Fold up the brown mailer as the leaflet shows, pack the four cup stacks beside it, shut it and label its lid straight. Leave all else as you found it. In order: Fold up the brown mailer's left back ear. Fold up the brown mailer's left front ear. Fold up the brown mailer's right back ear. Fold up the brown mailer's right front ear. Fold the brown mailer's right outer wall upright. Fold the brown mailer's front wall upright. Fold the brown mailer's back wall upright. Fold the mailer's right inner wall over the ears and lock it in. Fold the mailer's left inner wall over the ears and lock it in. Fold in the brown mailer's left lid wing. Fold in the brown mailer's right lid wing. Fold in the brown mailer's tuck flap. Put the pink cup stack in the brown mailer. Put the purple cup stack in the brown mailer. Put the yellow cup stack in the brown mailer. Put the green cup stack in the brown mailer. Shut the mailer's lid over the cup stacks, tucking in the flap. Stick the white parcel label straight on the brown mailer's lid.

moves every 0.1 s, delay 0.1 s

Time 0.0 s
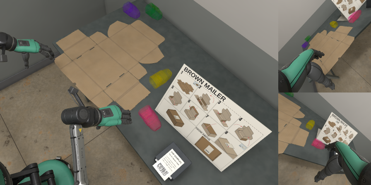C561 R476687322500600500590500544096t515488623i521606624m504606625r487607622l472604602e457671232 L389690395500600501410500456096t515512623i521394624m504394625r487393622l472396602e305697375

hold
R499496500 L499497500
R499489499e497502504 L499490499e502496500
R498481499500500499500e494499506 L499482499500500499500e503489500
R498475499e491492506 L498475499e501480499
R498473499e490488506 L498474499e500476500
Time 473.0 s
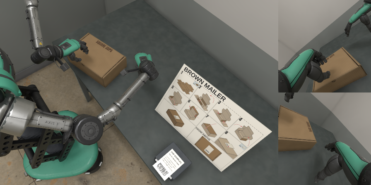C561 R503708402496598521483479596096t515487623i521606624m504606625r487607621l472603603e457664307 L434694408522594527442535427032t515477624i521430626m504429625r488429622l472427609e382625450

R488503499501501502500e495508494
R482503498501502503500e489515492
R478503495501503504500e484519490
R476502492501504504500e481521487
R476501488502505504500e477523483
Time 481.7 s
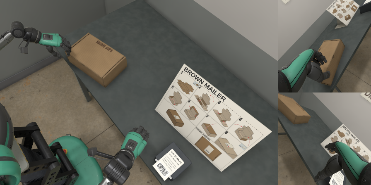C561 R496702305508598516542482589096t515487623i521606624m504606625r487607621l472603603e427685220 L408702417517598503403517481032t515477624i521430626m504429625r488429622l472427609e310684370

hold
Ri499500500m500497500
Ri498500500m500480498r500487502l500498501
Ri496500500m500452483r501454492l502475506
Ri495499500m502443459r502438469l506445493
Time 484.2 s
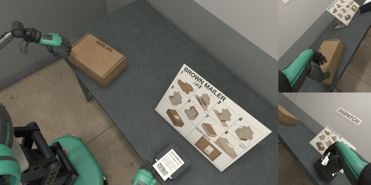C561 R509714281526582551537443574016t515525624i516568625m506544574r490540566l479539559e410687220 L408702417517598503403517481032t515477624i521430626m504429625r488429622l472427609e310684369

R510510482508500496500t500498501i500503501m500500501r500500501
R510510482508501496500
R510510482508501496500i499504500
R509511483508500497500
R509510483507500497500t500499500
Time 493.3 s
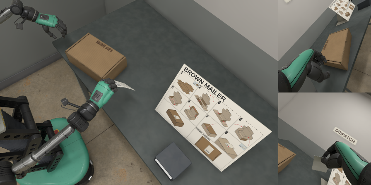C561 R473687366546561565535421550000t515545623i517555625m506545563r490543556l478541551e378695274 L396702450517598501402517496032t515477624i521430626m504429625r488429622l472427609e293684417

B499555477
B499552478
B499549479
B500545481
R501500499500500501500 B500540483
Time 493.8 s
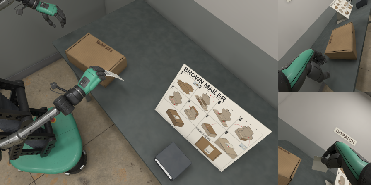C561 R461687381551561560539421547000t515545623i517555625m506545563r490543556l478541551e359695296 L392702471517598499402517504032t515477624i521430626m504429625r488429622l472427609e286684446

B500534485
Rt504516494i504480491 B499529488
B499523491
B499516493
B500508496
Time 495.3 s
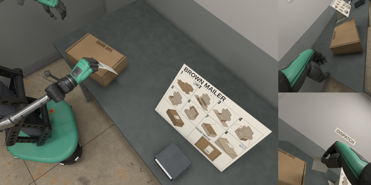C561 R454687391554562557542421545000t515545624i516554625m506545563r490543556l478541551e347695313 L390702484517598498402517509032t515477624i521430626m504429625r488429622l472427609e283684466

Lt538477494i502467497m500483503r499489502l499497500
Lt551457479i504445487m500449499r497466500l496486499
Lt541441462i505441475m500435487r496447491l491466490
Lt507438455m501444480r496444479l490461483
Lt490458467m501465478l493469482
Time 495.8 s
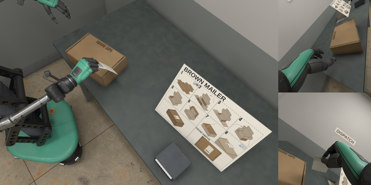C561 R454687391554562557542421545000t515545624i516554625m506545563r490543556l478541551e347695313 L390702484517598498402517509044t567439607i525378615m504383626r485397623l468412608e283684466

Rt504515493i504481491 Lt486480485i500493493m501484486r499482487
Rt504514492i504482491 Lt493494497i500495495m500491491r499491491l499493493
R499498502t503515493 L500500499t496498500r499494493l499495494
R496489512504496501500i504482491 L504504493500503499500
R492478525509492503500e516499497 L509508486500506498500t497499500i500500499r500498498
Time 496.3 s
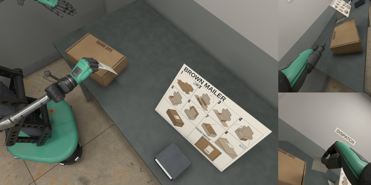C561 R454687391554562557542421545000t515544623i516553624m506545563r490543556l478541551e347695313 L390702484517598498402517509030t558397575i527357598m504347602r482357599l461380588e283684466

R491476532511491504500e521499498 L511511483499507498500t501500499
R491480532511491504500e518500503 L512511482499507498500t500500499
R490492532511491503500e515500504 L512511482499507498500
R490504531510491503500e512499504 L511510481500507497500
R490519529510491503500e506501511 L511510481500507497500
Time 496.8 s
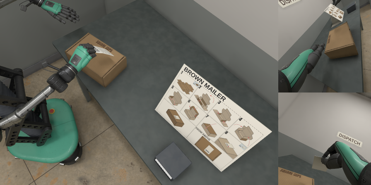C561 R449678407541553575541416537000t515544623i516554624m506545563r490543556l478541551e355695314 L396707476520598495404520521030t556396574i527357597m504347602r482355597l460377585e285686465

R490529528510491503500e500503519 L511511482499507497500
R491535529510492503500e498505526 L512511482499507497500
R492534528509492503500e499503527 L511511483499507498500
R494523518506495502500e501502518 L507507489
L502502495500502499500
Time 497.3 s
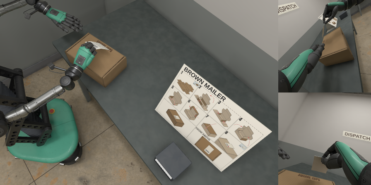C561 R444692422525540588541413528000t515544623i516554624m506545563r490543556l478541551e356696324 L402713466524597492409525533030t555396574i527357597m504346602r482355597l460377585e289688464

R499501500
hold
hold
hold
L501500501
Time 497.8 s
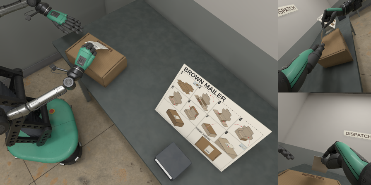C561 R443694424524538589541413527000t515544623i516554624m506545563r490543556l478541551e356697326 L402713465524597491410526534030t555396574i527357597m504346602r482355597l460377585e289688464

R501499500 L500500501
hold
R500499500
L500500500
hold
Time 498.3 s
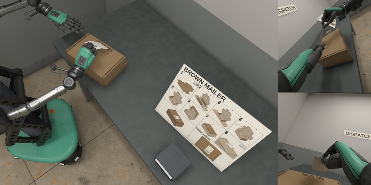C561 R443694424524539589541413527000t515544623i517554624m506545563r490543556l478541551e356697326 L402713465524597491410526534030t555396574i527357597m504346602r482355597l460377585e289688464

R500503500
R500508501500499499500e503499499
R500512502e505499499
R501513502
R501511501
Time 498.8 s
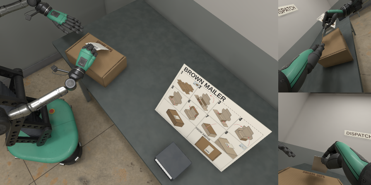C561 R443698425523538589540412527000t515544623i517554624m506545563r490543556l478541551e357696325 L402713465524597491410526534030t555396574i527357597m504346602r482355597l460377585e289688464

R500508501499500500500
R499507500
R499507499
R499508498 L504501498
R498509497500500499500 L511504493500502500500
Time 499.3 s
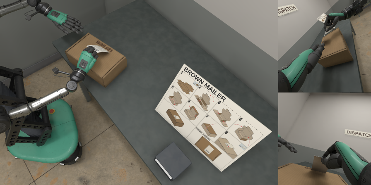C561 R443702425523539589540413528000t515544623i517554624m506545563r490543556l478541551e357696327 L402713465524597491410526534030t555396574i527357597m504346602r482355597l460377585e289688464

R497509496500499499500 L516506490500504500500
R497510495e499500496 L518506489500504500500
R497511495499499499500e501500493 L518506488500504500500
R496510496e501500494 L518506488500504500500
R496510496499499499500e500500496 L518507488500504500500
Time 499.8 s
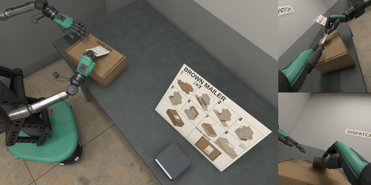C561 R442707422523539589538412529000t515544623i517554624m506545563r490543556l478541551e356697327 L411717460523597489412525540030t555396574i527357597m504346602r482355597l460377585e297689464

R497511496499499499500e500499498 L518507488500503500500
R498511496499499499500 L518507488500503500500
R498511497499500499500 L518506488500504499500
R498510498499500499500 L514505491500503499500
L508502495
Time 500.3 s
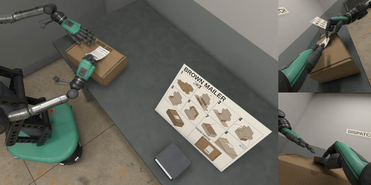C561 R440713421523540589536412531000t515544623i517554624m506545563r490543556l478541551e356696326 L420720453523597488415526546030t555396574i527357597m504346602r482355597l460377585e307690463

hold
L499500500500500500500
hold
R500498500
R500494500
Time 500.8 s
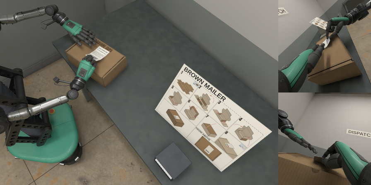C561 R440714420523540589536412531000t515544623i517554624m506545563r490543556l478541551e355697326 L421721453523597488415526546030t555396574i527357597m504346602r482355597l460377585e309691463

R500491500500501500500
R499494500500504500500
R498500500500505500500t504516494i503481491
R499506501500504500500
R500508501
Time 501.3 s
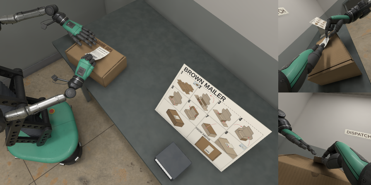C561 R440712420527541587537412529000t516544623i518554624m506545563r490543556l478541551e353697326 L421721453523597488415526546030t555396574i527357597m504346602r482355597l460377585e309691463

R500505500
hold
hold
hold
hold
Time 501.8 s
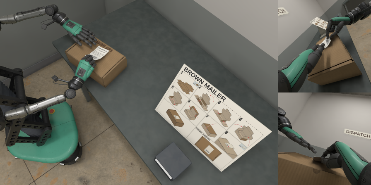C561 R440714420528541587537412529000t517545623i520554625m506545563r490543556l478541551e352697328 L421721453523597488415526546030t555396574i527357597m504346602r482355597l460377585e309691463

hold
Ri501480490
hold
R500499500502501502500
R501499499504504506500t505516493i503481491
R501499499506505508500
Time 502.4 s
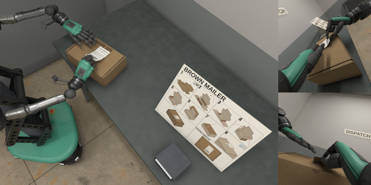C561 R440714420528540587538412528000t515544624i516554624m506545563r490543556l478541551e351697328 L421721453523597488415526546030t555396574i527357597m504346602r482355597l460377585e309691463

R501498499506505507500
R501500499505504506500i501480490
R501503499503503504500
hold
hold
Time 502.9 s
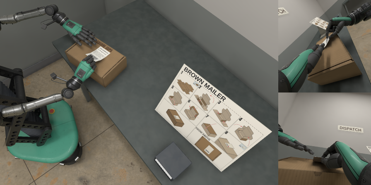C561 R441714420530535588550415517000t516544623i517554624m506545563r490543556l478541551e347697332 L421721453523597488415526546030t555396574i527357597m504346602r482355597l460377585e309691463

Ri503481491
hold
hold
R500500500499499499500t503512496i500484493
R499499501498497498500t501509497i498487494
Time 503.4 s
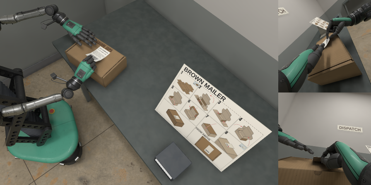C561 R441714420530535588550415517000t517544623i521553625m506545563r490543556l478541551e347697332 L421721453523597488415526546030t555396574i527357597m504346602r482355597l460377585e309691463

R499498501498496497500t501508497i498489495
R499497500498496496500t501508497i498490495
R500499500498497497500t502507498i500492497
R500501500
R500501500499499499500i500493497
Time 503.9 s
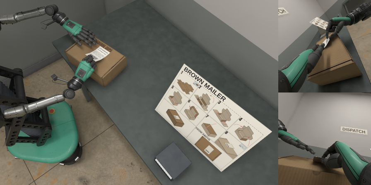C561 R440713420527537589545414522000t516544624i517554624m506545563r490543556l478541551e350697330 L421721453523597488415526546030t555396574i527357597m504346602r482355597l460377585e309691463

Rt503506498
R500500500500500500500i501493497
hold
R500500500t502505498i501493498 L501500500
Ri501494498 L512502491
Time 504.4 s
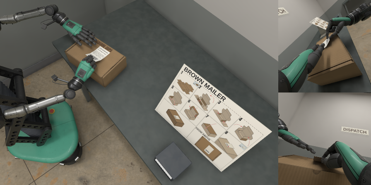C561 R440714420527538589544413523000t515544624i516555625m506545563r490543556l478541551e350697330 L421721453523597488415526546030t555396574i527357597m504346602r482355597l460377585e309691463

Rt502504498i501495498l500500501 L527505478500501500500
R501500500t502504499m500500501r500500501 L528508476
L518510485
Rt501504499i500496499m500499502r500499501l501500501 L507511494
R500500501r500499501 L501512498
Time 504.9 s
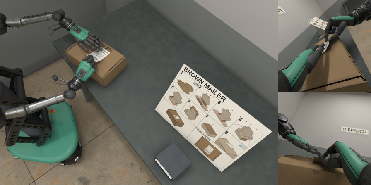C561 R440714420527538589544413523000t516543624i517555625m506545563r490543557l478542551e350697330 L431724445522597488415525547030t555396574i527357597m504346602r482355597l460377585e318691459

Rt501503499 L499513500
R500500501m500500501r500500501l500499501 L500513500
L500509500
Rm500500501 Li500501502
Li500501502m500502502
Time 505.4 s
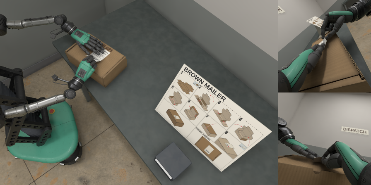C561 R440714421527538589544413523000t515543624i516555625m506544565r490542558l478541553e351697330 L431730445523596487416527546031t555396574i527356595m504345600r482355597l460377585e318692458

Lm500502503
Li500502502m500503503
Lr500501501
Li500502502m500502502
Lm500503504
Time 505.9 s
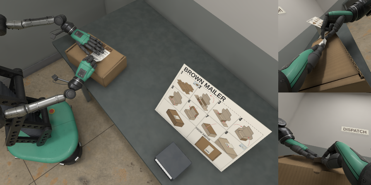C561 R440714421527538589544413523000t515543624i516555625m506544566r490542558l478540553e351697330 L431730445524596487416527546031t555396574i527356596m504345600r482355597l460377585e318692458

Li500502503
Lm500504504
hold
hold
Li501501501m500504504
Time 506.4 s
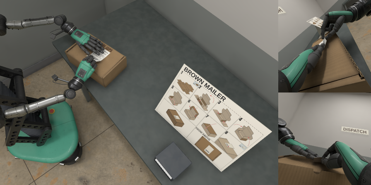C561 R440714421527538589544413523000t515543624i516555625m506544566r490542558l478540553e351697330 L431730445524596487416528546031t555396574i527356596m504346601r482355597l460377585e318692458

L499503500m500504505
hold
L499505500i500502502
L499506500
L499507500i500503503
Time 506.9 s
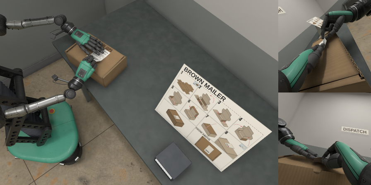C561 R440714421527538589544413523000t515543624i516555625m506544566r490542558l478540553e351697330 L431730445524596487416528546031t555396574i527356596m505346601r482355597l460377585e318692458

Lm500505506
L499506500
Lm499506507
Li500504504m499506506
hold
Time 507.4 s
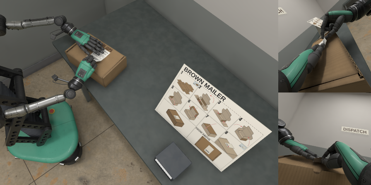C561 R440714421527538589544413523000t515543624i516555625m506544566r490542558l478540553e351697330 L431730445525596486416529546031t555396574i527356595m504345600r482355597l460377585e317692457

L499506500i500504505
L499507500m500506507
L499508500m500507508r500501502
hold
Lr500502502
